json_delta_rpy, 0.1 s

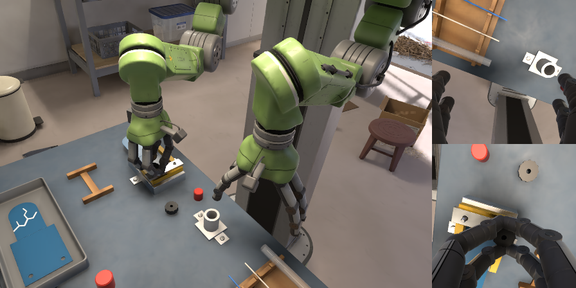R 393 -61 886, 0 0 -100, 98 18 0, 0, tips 19 -4 146, 18 3 145, -18 5 145, -18 -1 145. L 360 198 943, 0 0 -100, 23 -97 0, 126, tips 18 74 147, 18 -74 147, -18 -74 147, -18 74 147. Base. Camera 705 375 1377, -60 -50 -62, -67 74 5

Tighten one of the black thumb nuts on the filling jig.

{"right": {"rotation": {"roll": -0.2, "pitch": -0.4, "yaw": -12.8}}}
